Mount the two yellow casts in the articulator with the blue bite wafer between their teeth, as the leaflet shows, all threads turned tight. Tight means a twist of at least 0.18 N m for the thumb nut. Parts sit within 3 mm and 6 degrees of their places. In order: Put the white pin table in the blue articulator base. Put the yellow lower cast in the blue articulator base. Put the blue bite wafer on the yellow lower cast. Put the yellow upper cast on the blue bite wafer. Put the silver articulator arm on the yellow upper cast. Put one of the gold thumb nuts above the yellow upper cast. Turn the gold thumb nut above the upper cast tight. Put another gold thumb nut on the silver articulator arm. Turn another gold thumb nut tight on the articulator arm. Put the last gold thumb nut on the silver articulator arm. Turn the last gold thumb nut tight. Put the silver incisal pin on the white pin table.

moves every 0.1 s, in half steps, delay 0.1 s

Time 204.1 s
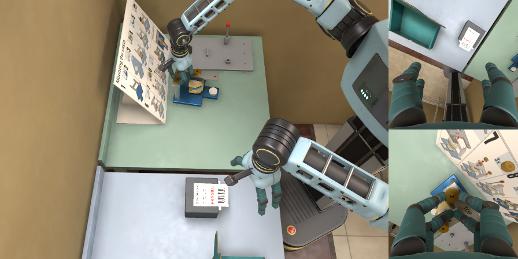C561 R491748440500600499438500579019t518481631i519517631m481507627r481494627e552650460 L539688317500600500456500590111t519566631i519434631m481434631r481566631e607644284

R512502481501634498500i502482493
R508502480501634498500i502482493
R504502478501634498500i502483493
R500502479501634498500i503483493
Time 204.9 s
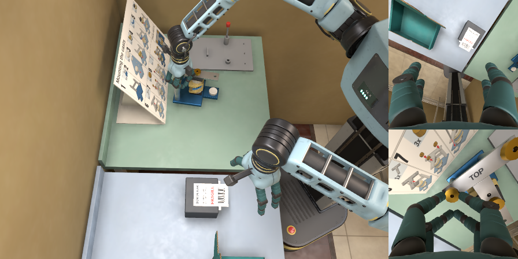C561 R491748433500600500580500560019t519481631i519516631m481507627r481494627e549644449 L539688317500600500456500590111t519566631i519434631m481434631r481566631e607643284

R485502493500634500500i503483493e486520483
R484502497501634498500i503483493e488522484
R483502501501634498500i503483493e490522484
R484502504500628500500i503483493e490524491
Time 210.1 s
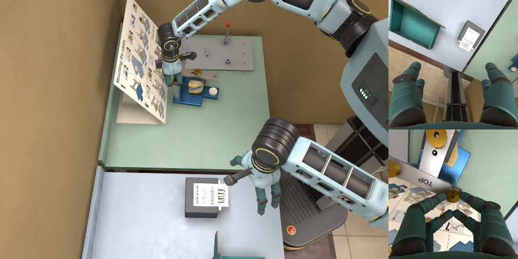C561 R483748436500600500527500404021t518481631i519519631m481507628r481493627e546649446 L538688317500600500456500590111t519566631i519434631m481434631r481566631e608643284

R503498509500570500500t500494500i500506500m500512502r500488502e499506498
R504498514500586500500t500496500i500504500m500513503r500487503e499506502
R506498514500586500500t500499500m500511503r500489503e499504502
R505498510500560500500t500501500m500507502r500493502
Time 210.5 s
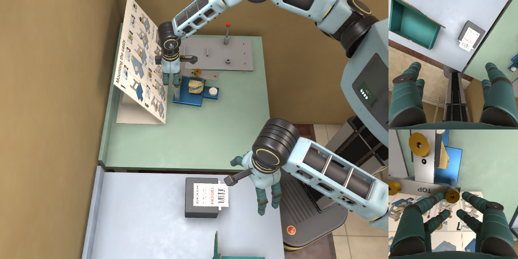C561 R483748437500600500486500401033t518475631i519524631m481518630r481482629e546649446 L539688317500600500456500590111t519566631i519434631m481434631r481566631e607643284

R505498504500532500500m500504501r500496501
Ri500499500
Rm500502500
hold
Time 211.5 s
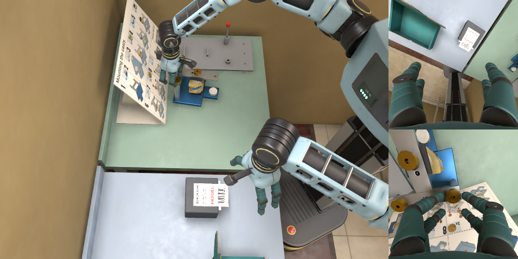C561 R483748438500600500467500406025t518479631i519521631m481521631r481479631e546648445 L539688317500600500456500590111t519566631i519434631m481434631r481566631e607643284

R503498497500478500500t500505500i500495500m500495500r500504500
R504498495500472500500t501500500i500500499m500495500r500504500
R504498495500472500500i500500499r500504500
R504498495500478500500t500504499i500494498m500497499r500503499
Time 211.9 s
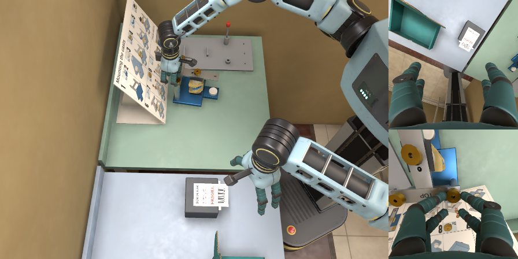C561 R483748438500600500479500402024t519480632i519521631m481517631r481483631e546649446 L539688317500600500456500590111t519566631i519434631m481434631r481566631e607643284

Rt499509497i500488497m500493497r500508497
Rt499512496i500482494m500487494r500513494
R502498499499498502500t500509497i500487496m500493497r500507497
Rt500505498i500492497m500501500r500499500
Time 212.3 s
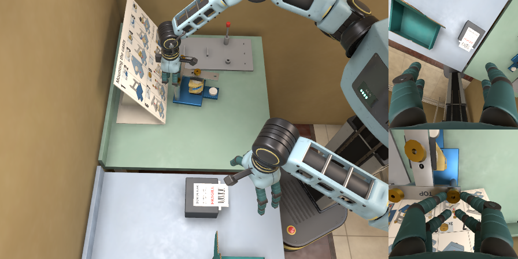C561 R483748438500600500486500401021t518482631i519519631m481508628r481491627e546649446 L539688317500600500456500590111t519566631i519434631m481434631r481566631e607643284

Ri500492498
Rr500496502
hold
Rt500503499i500496499m500500501r500500501
R502496499500502500500t500500501i500500499m500499500r500502499
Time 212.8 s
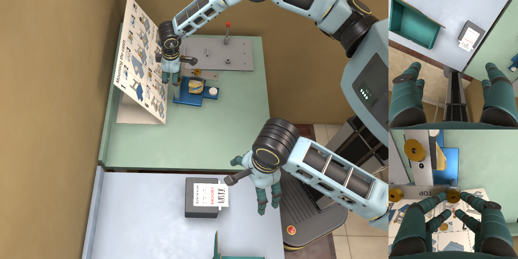C561 R483748438500600500486500401022t519481631i519520631m481511629r481488629e546649446 L539688317500600500456500590111t519566631i519434631m481434631r481566631e607643284

R502498501500508500500t500498500i500502500m500501500r500499499
R504498501500514500500t500496500i500504500m500503499r500497499
R505498506500532500500i500504500m500504500r500496500
R506498508500558500500t500497500i500503500
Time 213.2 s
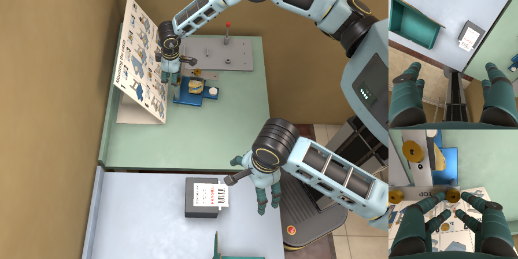C561 R483748438500600500478500402029t519478631i519523631m481513628r481487628e546649446 L538688317500600500456500590111t519566631i519434631m481434631r481566631e607643284

R509496511500578500500t500499500i500501500m500507502r500493502e498502501
R511496512500588500500m500508502r500492502e501500504
R512496510500574500500m500508502r500492502e501498502
R508498507502546501500m500506501e499500496
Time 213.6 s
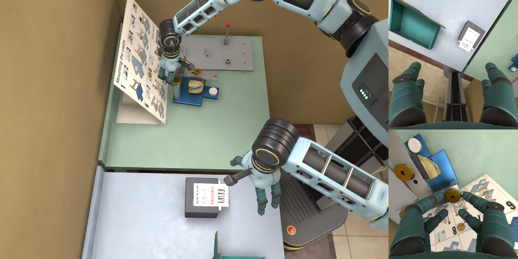C561 R484748440500600500436500423031t519477631i519524631m481520630r481480630e547648446 L539688317500600500456500590111t519566631i519434631m481434631r481566631e607643284

Rr500497501
Rr500498501
hold
hold
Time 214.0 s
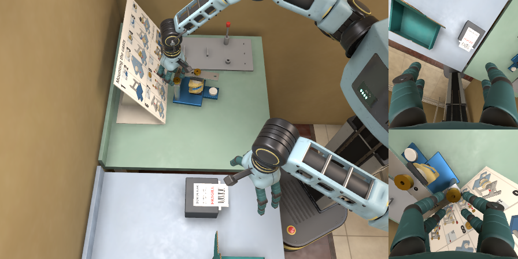C561 R484748440500600500430500429031t519477631i519524631m481523631r481477631e547647446 L538688317500600500456500590111t519566631i519434631m481434631r481566631e607644284

R504498499500502500500t500505500i500495500m500496500r500505500
R504498499500508500500
R506498500500516500500t500505500i500495500r500505500
R508498502500530500500i500499500m500496500r500505500
R511498503500556500500t500499500m500496501r500505500
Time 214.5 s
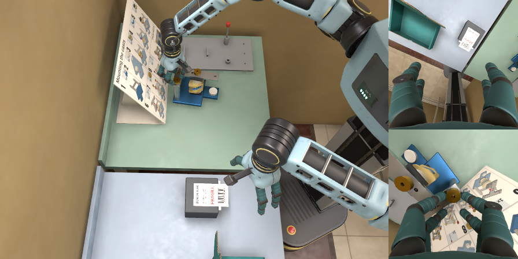C561 R485748440500600500425500433024t519480631i519521631m481520631r481481631e547647446 L539688317500600500456500590111t519566631i519434631m481434631r481566631e607644284

R515498507500578500500t500499500
R513498504500566500500t500502499i500497499m500500501r500501499
R510498503500540500500t500507498i500491497m500494497r500506497
Rt500511497i500485495m500488495r500512495
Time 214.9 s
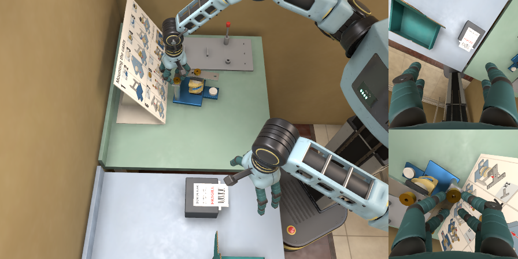C561 R486748441500600500406500466023t519481631i519521631m481517631r481485631e547645444 L539688317500600500456500590111t519566631i519434631m481434631r481566631e607644284

Rt500511496i500482494m500486493r500515494
Rm500490496r500511496
Rt500510497m500494498
hold
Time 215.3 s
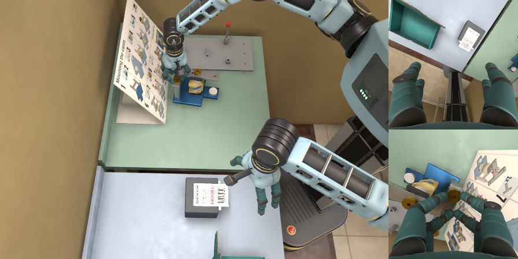C561 R486748441500600500405500469019t519483631i519519631m481507628r481495627e547645444 L539688317500600500456500590111t519566631i519434631m481434631r481566631e607644284

hold
Rt500505499i500491498m500497499r500503499
R502496499500496500500t500500499i500500499m500500499r500500499
R502496499500490500500t500498500i500502500m500502500r500498500
R501498498500482500500t500496500i500504500m500504500r500496500
R501498498499480502500t500494500i500506500m500510501r500489502
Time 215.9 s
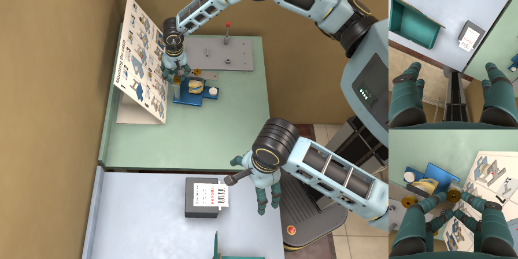C561 R486748441501600500407501464024t519481631i519521631m481509628r481493627e547645444 L539688317500600500456500590111t519566631i519434631m481434631r481566631e607644284

R501498498499482502500t500494500i500505500m500511502r500487503
R502498499500488500500t500497500i500501500m500511503r500487503
Rm500508502r500491502
Rr500494501
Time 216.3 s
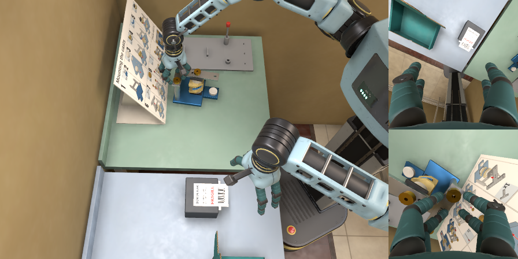C561 R486748441500600500410500457033t519476631i519525631m481519630r481481630e547646445 L539688317500600500456500590111t519566631i519434631m481434631r481566631e607644284

Rm500503501
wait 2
R504496499499502502500t500509500i500495500m500495500r500504500
R504496499499506502500m500495500
R506496500500516500500t500504500i500495500m500495500
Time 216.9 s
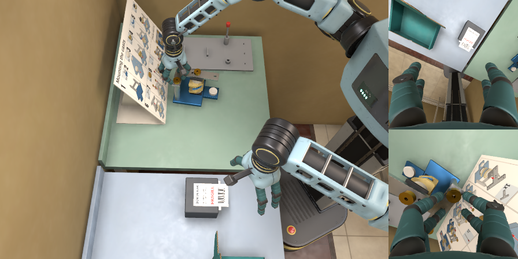C561 R486748441500600500410500457026t519480631i519522631m481522631r481478631e547645445 L539688317500600500456500590111t519566631i519434631m481434631r481566631e607644284

R506498500500524500500i500498500m500495500r500504500
R506498500500522500500i500500499m500495500r500504501
R506498500502516501500
Rt500502499i500497499m500498499r500501499
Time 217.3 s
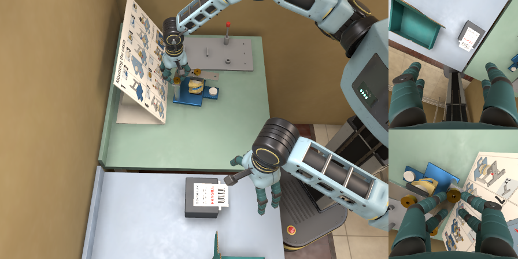C561 R486748441500600500406500467023t519481631i519521631m481517631r481482631e547645444 L539688317500600500456500590111t519566631i519434631m481434631r481566631e607644284

Rt500506498i500490497m500493497r500506497
Rt500509497i500484495m500488495r500512495
Rt500510496i500483494m500487494r500513494
Rt500510497i500483494m500490496r500510496
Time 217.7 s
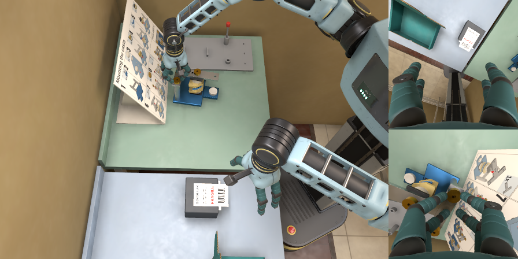C561 R486748441500600500405500470020t519483630i519519630m481510629r481488629e547645444 L538688317500600500456500590111t519566631i519434631m481434631r481566631e607644284

hold
hold
R502496499500498500500t500505498i500491497m500498499r500502499
R502496499500496500500t500500499i500500499m500501500r500500499
R502496499500488500500t500498500i500502500m500502500r500498500
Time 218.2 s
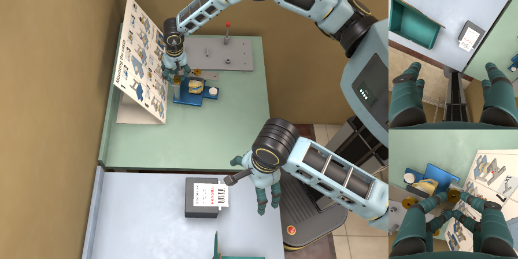C561 R486748441500600500405500470020t519483630i519519630m481505627r481492627e547645444 L539688317500600500456500590111t519566631i519434631m481434631r481566631e608644284

R501498498500484500500t500496500i500504500m500504500r500496500
R501498498500480500500t500496500i500504500m500505500r500496500
R501498498500482500500m500504500
R502498499500488500500i500501500m500510502r500492502
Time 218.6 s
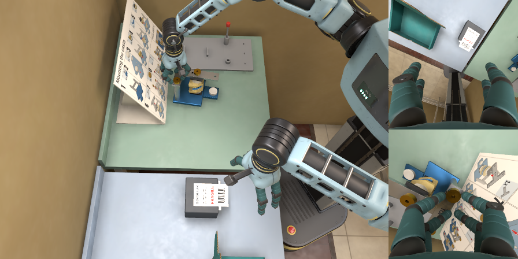C561 R486748441500600500409500460029t519478630i519524630m481510627r481488627e547645444 L539688317500600500456500590111t519566631i519434631m481434631r481566631e607644284

Rm500511503r500491503
Rt500499500m500511503r500490503
Rt500499501
Rt500499501r500495502
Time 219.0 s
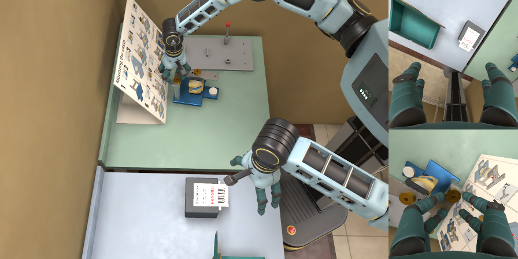C561 R486748441500600500410500457030t519477630i519524630m481520630r481480630e547646444 L539688317500600500456500590111t519566631i519434631m481434631r481566631e607644284

Rm500503501
hold
Rt500505500i500495501m500497501r500504500
R504498501500502500500i500491501r500505500
R504498501499506502500t500505500i500496500m500495500r500505500
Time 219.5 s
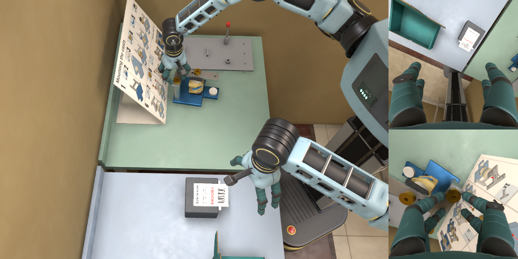C561 R486748441500600500409500458024t519480631i519521631m481521631r481479631e547646444 L539688317500600500456500590111t519566631i519434631m481434631r481566631e607644284

R506498502499516502500t500505500i500499500m500495500r500505500
R508498500500524500500t500501500i500498499m500497500r500503500
R508498500500522500500t500504498i500491497m500494498r500506498
R504498499500514500500t500507497i500484495m500489496r500511496
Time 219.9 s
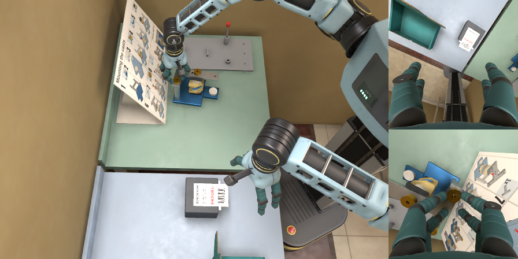C561 R486748442500600500406500466022t519482631i519521631m481517631r481483631e547645444 L539688317500600500456500590111t519566631i519434631m481434631r481566631e607644284

Rt500510496i500480493m500486494r500514494
hold
Rt500511496i500481493m500493497r500507497
hold
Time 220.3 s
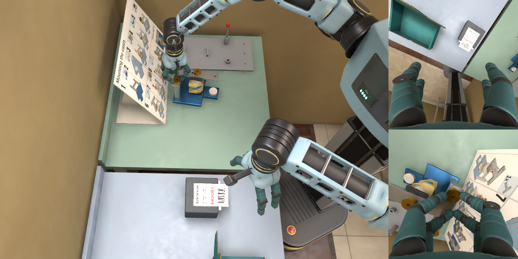C561 R486748441500600500405500470019t519483631i519518631m481506627r481494627e547645444 L538688317500600500456500590111t519566631i519434631m481434631r481566631e607644284

hold
R504496499500498500500t500505498i500491497m500498499r500502499
R504496499500496500500t500499500i500499500m500501500r500499500
R502496499500490500500t500498500i500502500m500502500r500498500
R501496498500484500500t500496500i500504500m500504500r500496500
R501498498500480500500t500494500i500505499m500510501r500490501
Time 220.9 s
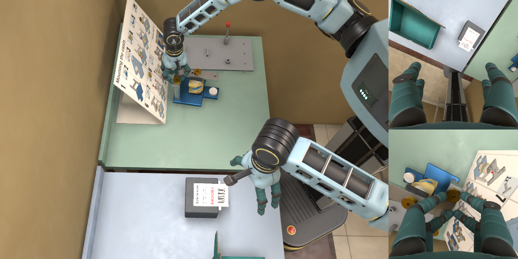C561 R486748441500600500406500467023t519481631i519520631m481508627r481492627e547645444 L538688317500600500456500590111t519566631i519434631m481434631r481566631e608644284

R501498498500480500500m500512503r500488503
Rt500498500i500502500m500511503r500488503
Rm500508503r500492503
Rm500505502r500495502
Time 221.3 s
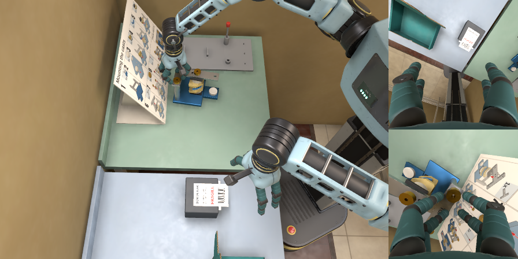C561 R486748441500600500409500458032t519476631i519524631m481518629r481482629e547646444 L539688317500600500456500590111t519566631i519434631m481434631r481566631e607644284

Rr500497501
Rm500502500
hold
Rm500501500r500499500
Rt500505500i500495500m500496500r500505500
R504498499500502500500t500509500r500505500
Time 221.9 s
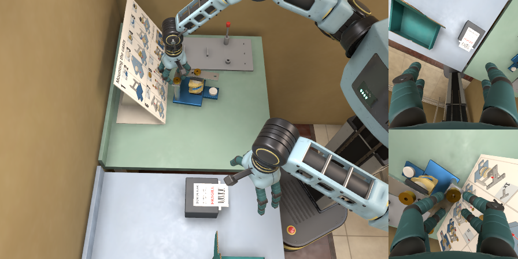C561 R486748441500600500410500457031t519476631i519524631m481523631r481477631e547646444 L539688317500600500456500590111t519566631i519434631m481434631r481566631e607644284

R504498499500506500500t500504500i500495500
R506498500500516500500t500504500i500495500m500496500r500505500
R508498500499524502500t500498500i500499500m500496500r500504500
R508498500500522500500m500496500
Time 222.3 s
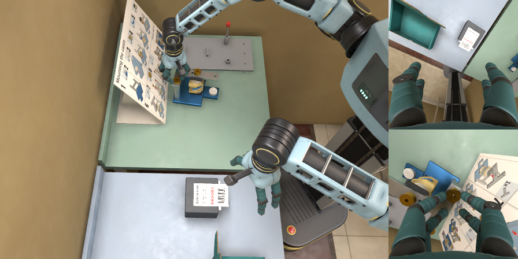C561 R486748441500600500407500464022t519481631i519520632m481518631r481483631e547645444 L539688317500600500456500590111t519566631i519434631m481434631r481566631e607644284

R506498500500516500500t500503499i500494498m500497499r500503499
Rt500508498i500487496m500492497r500508497
Rt500512496i500482493m500487494r500514494
Rm500488495
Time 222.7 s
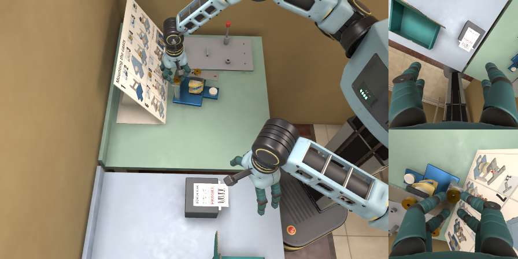C561 R486748441500600500404500471020t519483631i519519631m481511629r481490629e547645444 L538688317500600500456500590111t519566631i519434631m481434631r481566631e607644284

Rt500511496i500482493m500491496r500509496
Rm500495498
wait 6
R502496501500498500500t500505498i500491497m500498499r500502499
R502496501500494500500t499500500i500501500m500500499r500501500
R502496501500488500500t500498500i500502500m500502500r500498500
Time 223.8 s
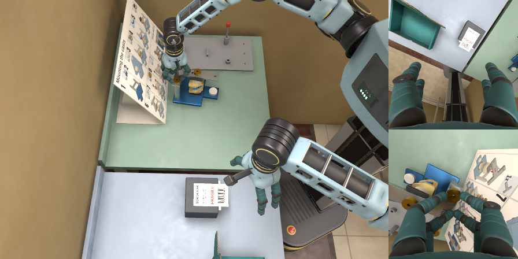C561 R486748442500600500405500470021t519482631i519519631m481507627r481494627e547645444 L539688317500600500456500590111t519566631i519434631m481434631r481566631e607644284

R501496498500484500500t500496500i500504500m500504500r500496500
R501498498500482500500t500494500i500505500m500509502r500489502
R501498498500482500500i500505500m500511503r500487503
Rt500498500i500502500m500511503r500488503
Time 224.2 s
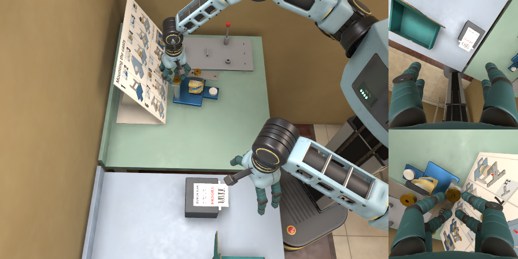C561 R486748442501600500408500460031t519477631i519524631m481514628r481486629e547646444 L538688317500600500456500590111t519566631i519434631m481434631r481566631e607644284

R502498499499494502500m500508502r500491502
Ri500499500m500506502
hold
Rr500498501
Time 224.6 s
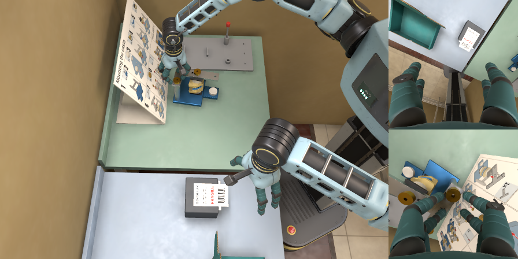C561 R486748441500600499409500458031t519476631i519524631m481523631r481477631e547646445 L539688317500600500456500590111t519566631i519434631m481434631r481566631e607644284

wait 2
R504498499502502501500t500509500i500495500m500495500r500505500
R506498500502506501500
R506496500500516500500t500504501i500495500m500495500r500505500
R506496500500524500500t500498500i500495500m500495500r500505500
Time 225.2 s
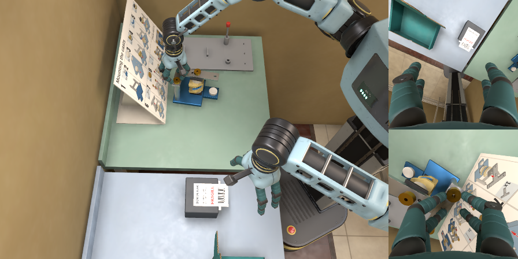C561 R486748442500600500408500461022t519482631i519521631m481519631r481481631e547645444 L539688317500600500456500590111t519566631i519434631m481434631r481566631e607644284

R506498500500522500500t500501499i500498499m500498499r500501499
R504498499500514500500t500507498i500492498m500493498r500507498
R504498499t500511496i500486494m500488495r500512495
Rt500512496i500483493m500486494r500514494
